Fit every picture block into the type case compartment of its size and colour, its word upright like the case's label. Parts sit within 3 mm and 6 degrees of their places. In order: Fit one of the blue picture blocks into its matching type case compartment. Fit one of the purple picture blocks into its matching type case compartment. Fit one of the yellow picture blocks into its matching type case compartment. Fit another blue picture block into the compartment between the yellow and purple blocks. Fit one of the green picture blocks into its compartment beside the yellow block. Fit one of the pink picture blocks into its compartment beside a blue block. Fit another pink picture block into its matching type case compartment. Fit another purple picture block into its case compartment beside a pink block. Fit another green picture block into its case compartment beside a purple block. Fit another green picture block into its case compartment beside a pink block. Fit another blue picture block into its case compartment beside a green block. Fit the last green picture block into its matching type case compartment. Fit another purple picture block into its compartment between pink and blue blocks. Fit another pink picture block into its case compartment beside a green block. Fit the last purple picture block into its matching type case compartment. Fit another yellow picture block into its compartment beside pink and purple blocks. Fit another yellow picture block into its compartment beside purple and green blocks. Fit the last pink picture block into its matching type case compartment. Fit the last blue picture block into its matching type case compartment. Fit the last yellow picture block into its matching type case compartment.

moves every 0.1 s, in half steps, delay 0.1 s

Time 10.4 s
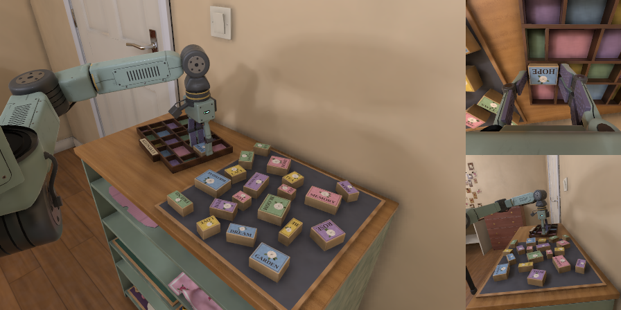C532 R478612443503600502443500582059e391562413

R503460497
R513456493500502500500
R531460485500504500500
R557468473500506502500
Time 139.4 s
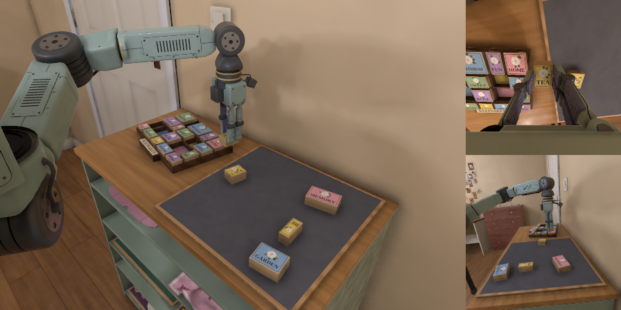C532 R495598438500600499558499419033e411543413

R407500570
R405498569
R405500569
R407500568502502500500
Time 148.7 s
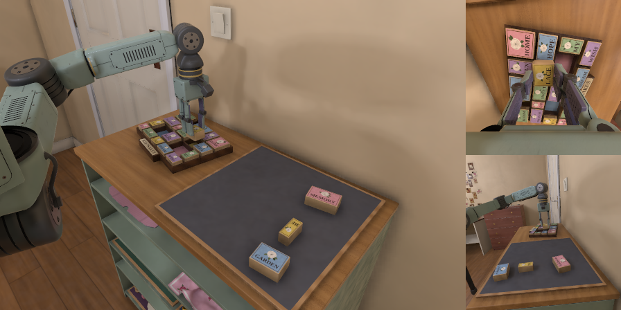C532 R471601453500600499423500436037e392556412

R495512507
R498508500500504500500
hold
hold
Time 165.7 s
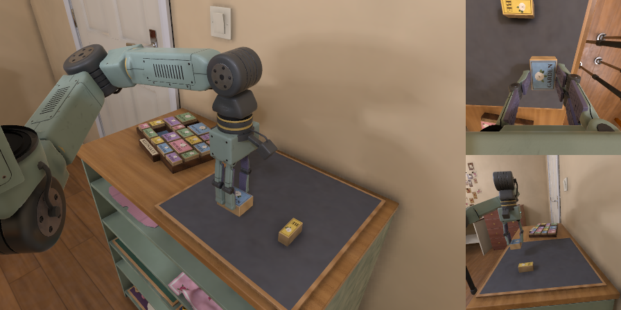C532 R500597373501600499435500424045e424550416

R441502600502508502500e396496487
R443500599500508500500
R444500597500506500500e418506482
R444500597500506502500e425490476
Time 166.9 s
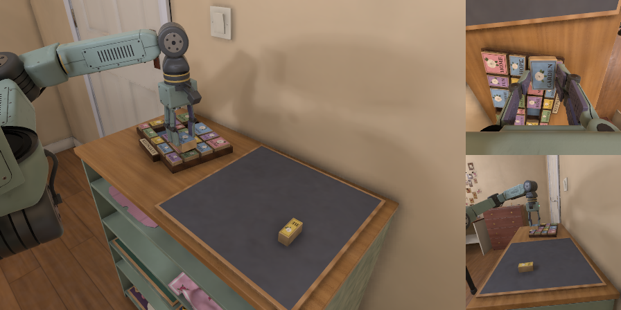C532 R464597435500600499424500435045e381552406

R444500597502508502500
R444502599502506502500
R444506599502506502500
R445512592502508500500
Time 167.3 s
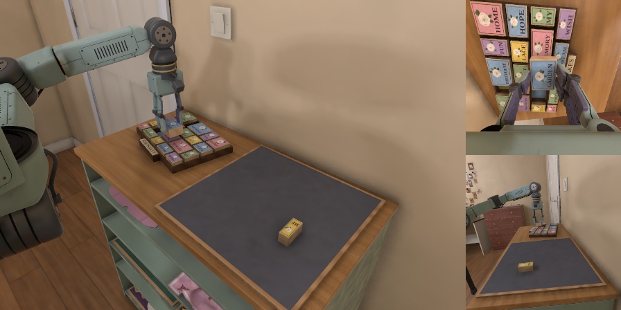C532 R453598455500600499421500439045e379554405

R451516583502508500500
R462520568502506502500
R477520542502504502500
R489518523
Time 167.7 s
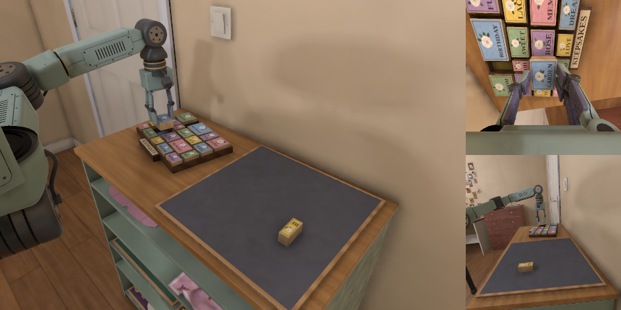C532 R443601471500600499418500443045e381557407

R498512509
R501506504
hold
hold
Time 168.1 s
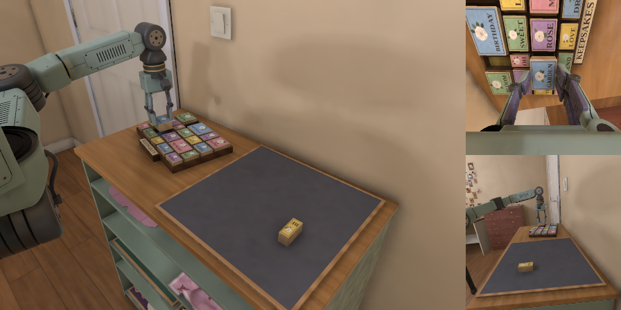C532 R442603473500600500418500443045e382558408

hold
R502512500
R502522500
R500526500
R500518500500502500500
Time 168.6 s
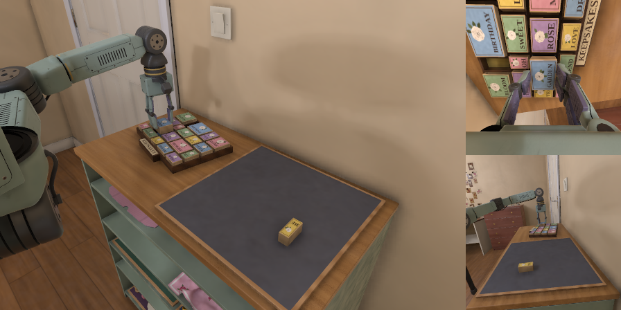C532 R443607473500600500418500443045e381559408

R500512498
R500510500500500500500
R500510500
R500506500500500500510
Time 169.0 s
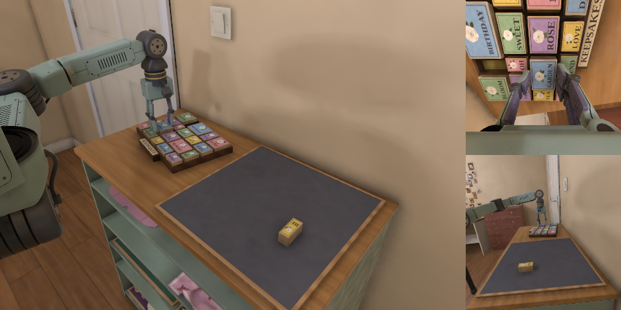C532 R442609473500600500417500444045e381561408

R500502500500500500508
R500502500
hold
R500498500
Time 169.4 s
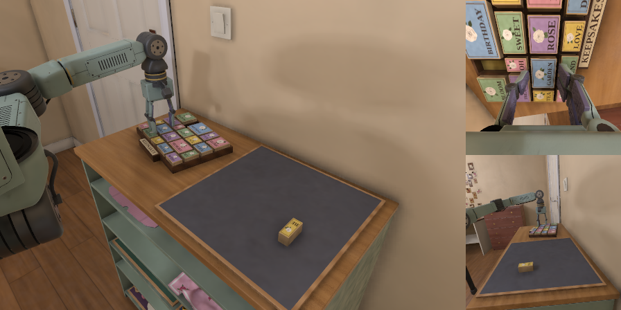C532 R442610473500600500417500444053e381561408

R500482500
R502466498500500500514
R506456492
R513456483500498500500
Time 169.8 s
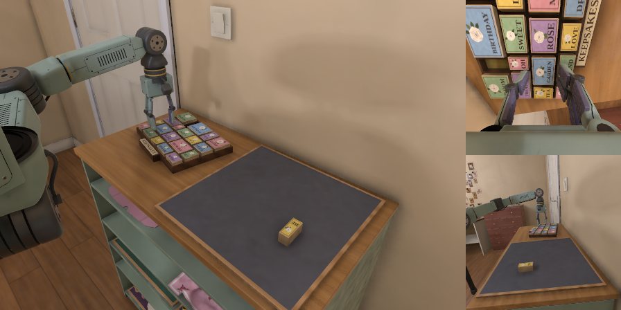C532 R443605472500600500417500444057e381560408

R532464462500496500500
R548474440500496500500
R562486422500496500500
R568496413498494500500
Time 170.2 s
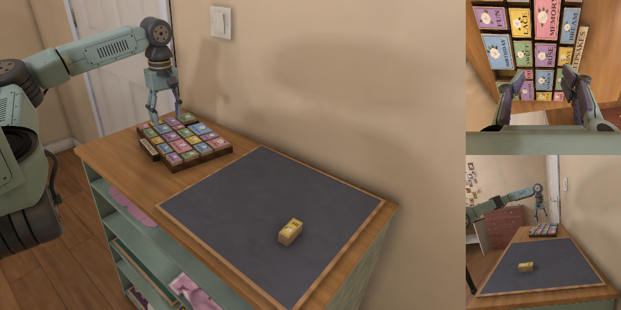C532 R450598463500600501419500442067e381555407

R572502412498494500500
R574502409498494498500
R574502409500494498500
R574502409500494500500
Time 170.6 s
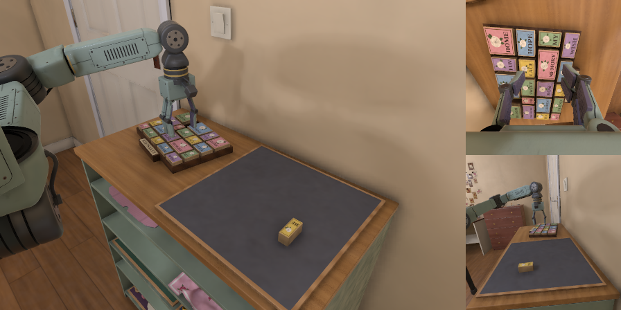C532 R466599442500600500422500438067e384553408

R576504409498494500500
R574504411498494498500
R575502407498494498500
R573502407500494500500
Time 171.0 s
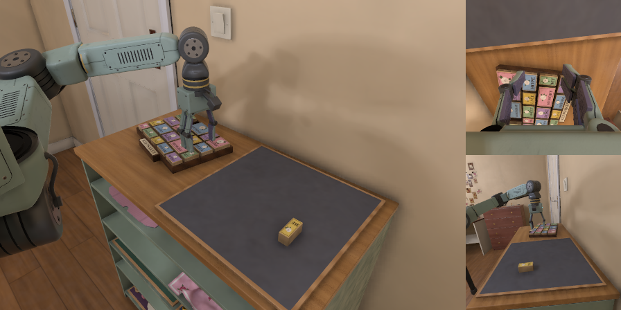C532 R480599426500600500424500435067e390551410

R572502412500496500500
R574502409498496498500
R574502409498494498500
R572502410500494498500
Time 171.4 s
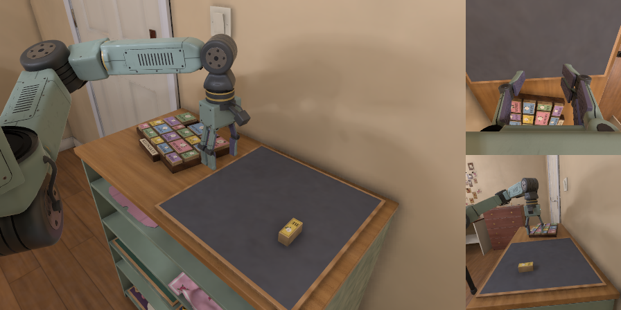C532 R495600407500600500427500432067e403547413

R572502412500494500500
R572502412500494500500
R576502409498494498500
R573504407498494498500
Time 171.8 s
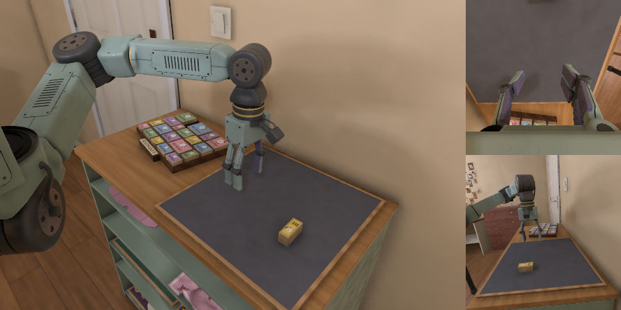C532 R510600388499600501430500429067e421543414

R572506410500496498500
R569512415500496498500e597502484
R561516425500494498500e590528490
R550518441e574536491
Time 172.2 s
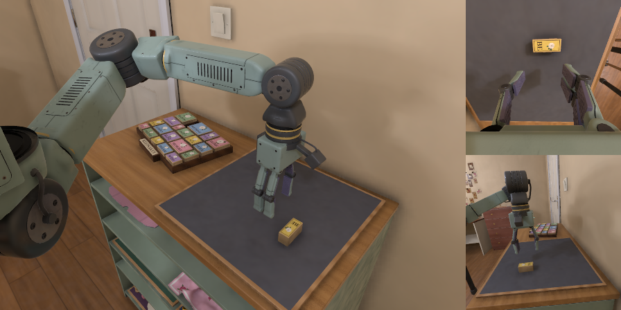C532 R524602369500600500433500426067e442541411

R532516460500496500500e550526493
R517514478e524512497
R506510492e506506501
R504508499e500504502
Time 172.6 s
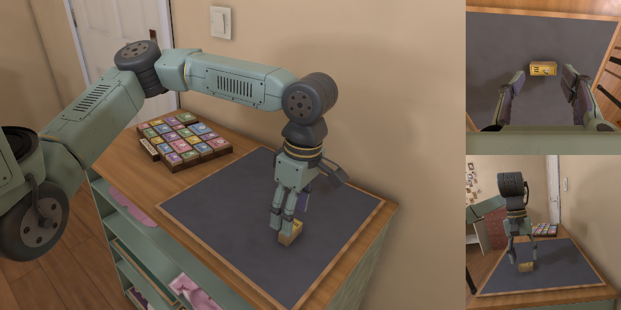C532 R530605362499600500435500424067e453546409

Re496500501
R500500500
hold
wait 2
R500512500
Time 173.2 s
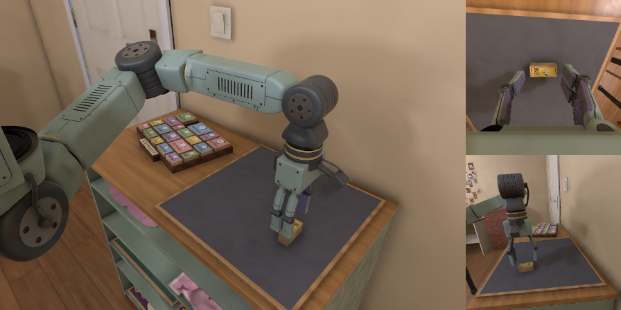C532 R531606362500600500435500424067e454547409

R500522500
R500526500
R500520500
R500514500
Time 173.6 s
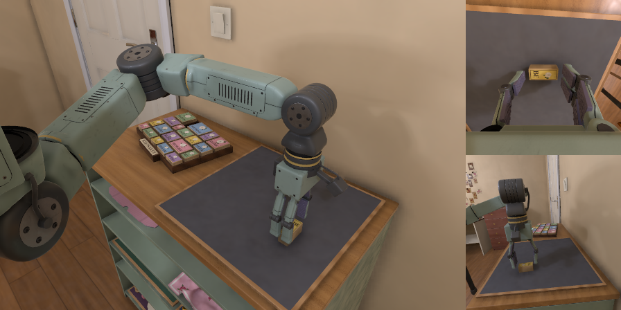C532 R531610362500600500435500424067e454548409

R500508500500500498478
hold
hold
hold
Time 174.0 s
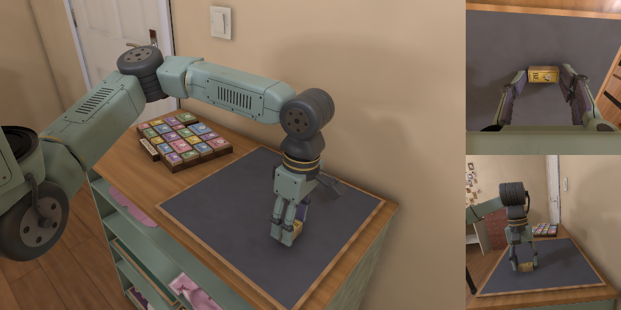C532 R531611362500600500435500424059e454549410

hold
hold
R500496500
R500480500
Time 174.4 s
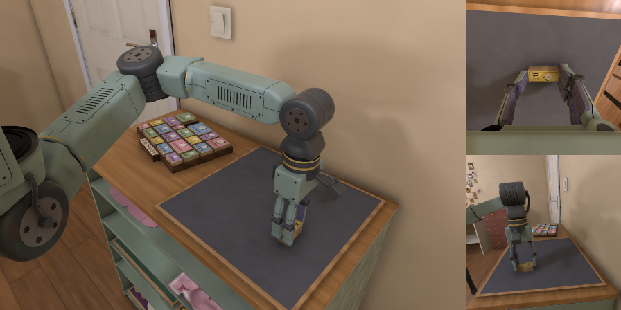C532 R530611362500600500435500424055e454549410

R498462502
R495450507500492500500
R490448519500480500500
R477458544500462502500
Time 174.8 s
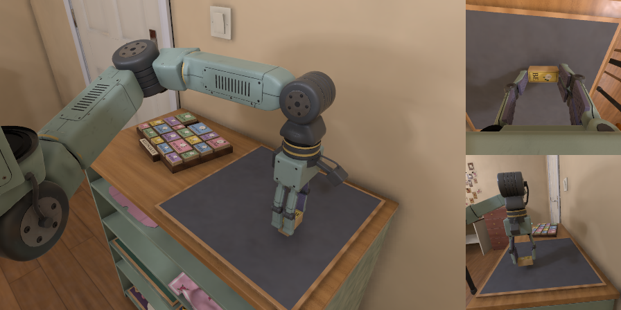C532 R529602364501600500439501420055e451545409

R464468568498446502500
R452482587498438500500
R448494596500436500500
R445500601500436500500
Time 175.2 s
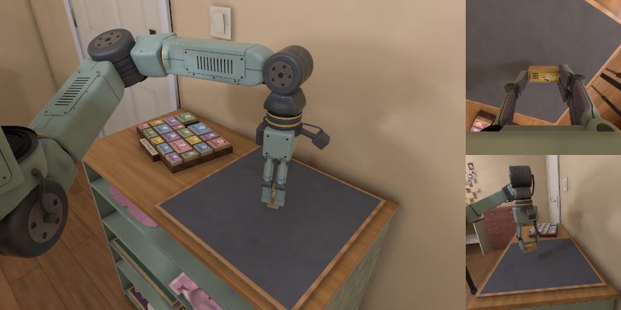C532 R522598377500600499471500404055e441541411

R445502601500436502500e423522515
R445500601500436502500e429528514
R445502601502434502500e431516505
R445500603502434502500
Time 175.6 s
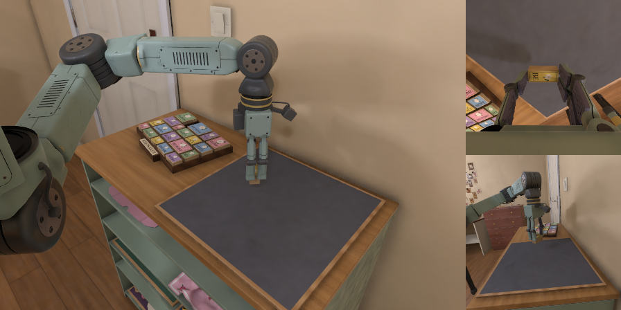C532 R511598398500600499517499401055e424544414

R445500603500436500500
R447500600500438500500
R444500599502436502500
R445500601502436502500
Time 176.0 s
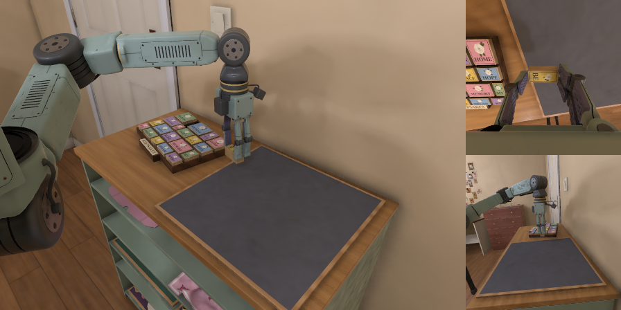C532 R500598420500600499560499420055e411544413

R446500598500436500500
R445500603500436500500
R447500600502436500500
R446500598502436502500
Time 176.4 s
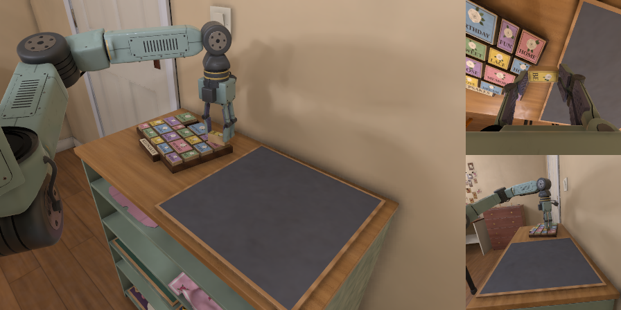C532 R489598441500600499589499455055e404543411

R446500598502436502500
R447500600502438500500
R447502600502436500500
R448506598500436500500
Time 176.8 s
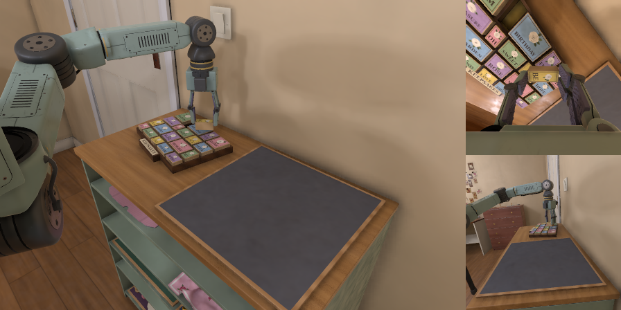C532 R477598461501600499600499500055e402543411

R450512595500438502500
R454518586502440502500
R465520570502444502500
R477520544502460502500
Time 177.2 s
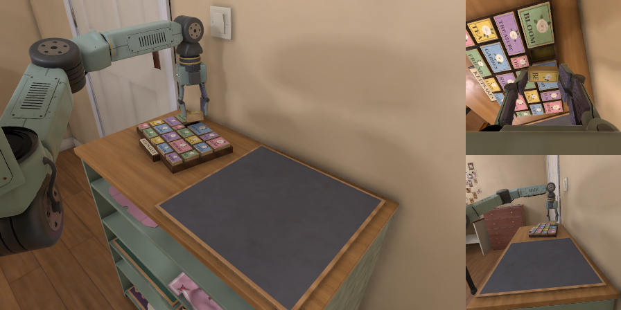C532 R467600480500600499590500543055e407546413

R489518523502476502500
R498514509
R500506502500498500500
hold
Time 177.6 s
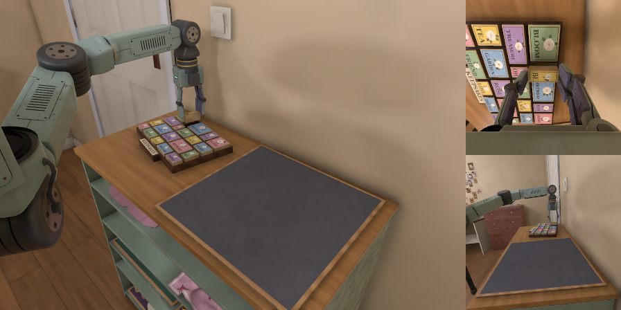C532 R465604485500600500582500557055e409548414

hold
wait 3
R500512500
R500522500
R500524500
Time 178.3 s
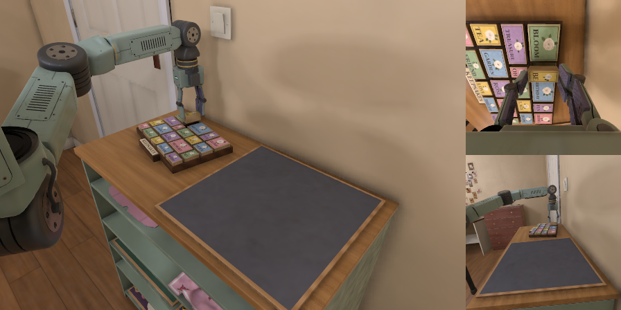C532 R465604485500600500583500556055e409549414

R500518500
R500514500
R500512500
R500510500
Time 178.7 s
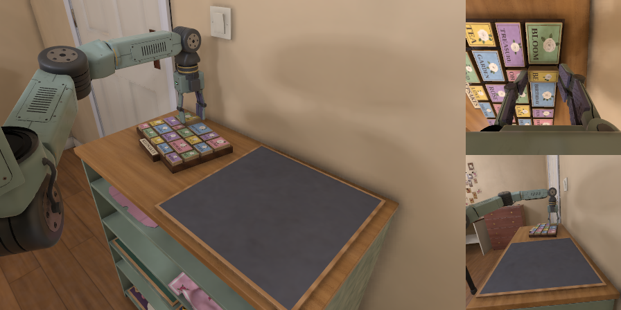C532 R465608485500600500583500556055e408551415

R500506500500500500510
R500502500500500500508
hold
hold
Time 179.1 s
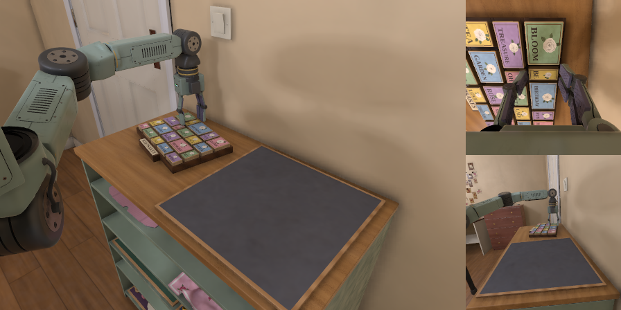C532 R465610485500600500583500556062e408551415

R500498500
R500482500
R500464500502500500540
R500450492502500500540
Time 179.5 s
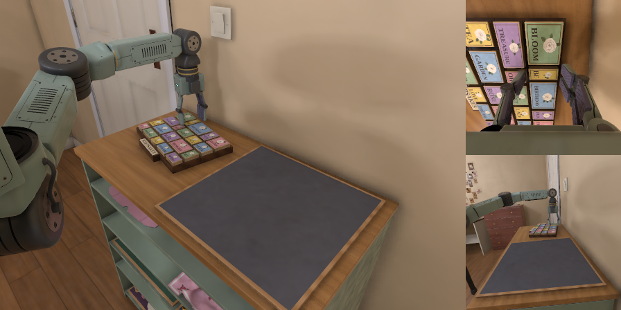C532 R465609485500600499582501557063e408551415

R499446476500500500540
R496438448498500500540
R497436423498500500540
R495432413500500500537
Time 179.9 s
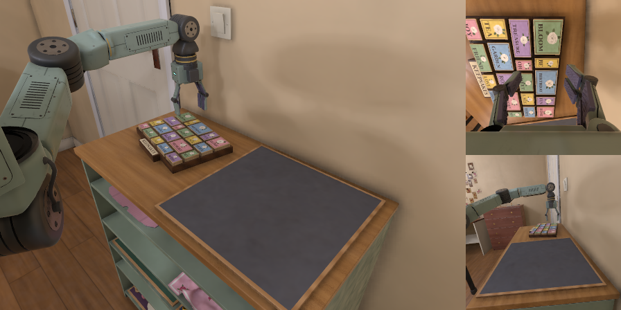C532 R465598480500600500583500556083e405544412

R496434419e451468472
R497452443e470490486
R499470469e485502495
R501484487e498504500
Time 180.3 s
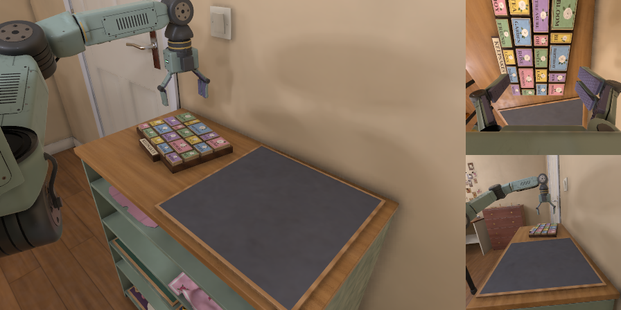C532 R464584463500600501583499556120e394537406

R501490496
hold
hold
hold
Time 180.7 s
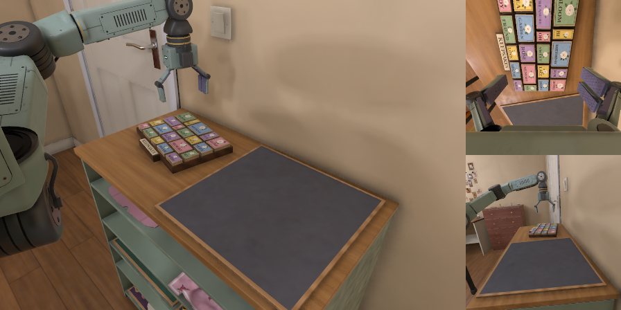C532 R464582463500600500582500557120e395537406

hold
hold
hold
hold
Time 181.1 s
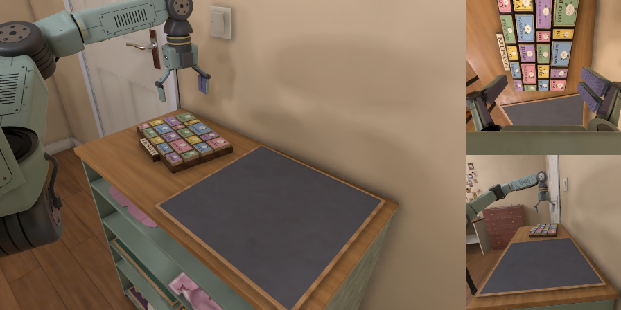C532 R464582463500600500583500556120e395537406

hold
hold
hold
hold
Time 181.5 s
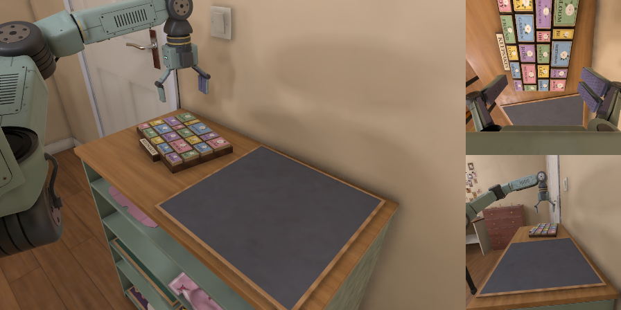C532 R464583463500600500583500556120e395537406

done
